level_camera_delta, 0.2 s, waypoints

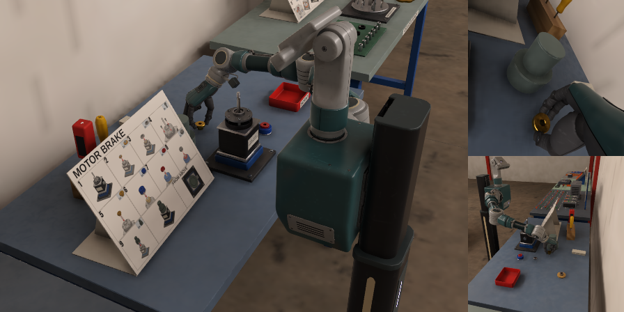R -127 1010 1644, -1 100 0, -92 -1 -39, 25, tips 16 27 124, 23 69 125, 6 66 125, -10 43 56, -22 42 51. Base. Camera 1803, -1 57 82, 100 2 0

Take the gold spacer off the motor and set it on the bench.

R500506500500500500485t504529489i498483495m500487495r500500500l500500500 B500500500
